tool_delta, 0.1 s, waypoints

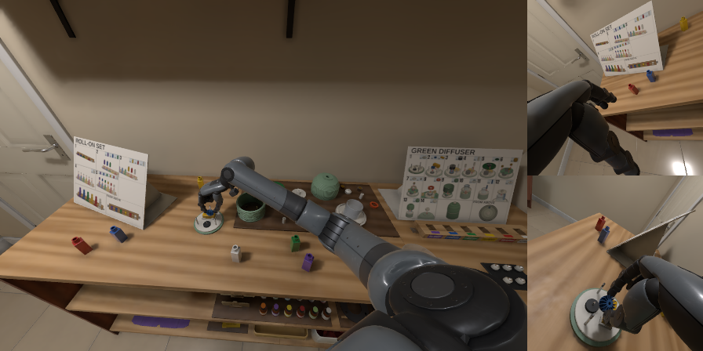R -205 527 463, -15 98 -13, -98 -13 12, 11, tips 16 26 123, 25 62 125, 6 45 64, -14 42 56. L -548 321 72, -1 100 -1, 43 -1 -90, 96, tips 17 13 122, 29 -106 123, 6 -107 125, -18 -107 121. Base. Head -25 38. Camera 612, 0 62 79, 100 0 0

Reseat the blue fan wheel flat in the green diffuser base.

R553512508508482535489t502514497i499487496m500500500r500500500 L500500500501501500500 B500500500 E501500
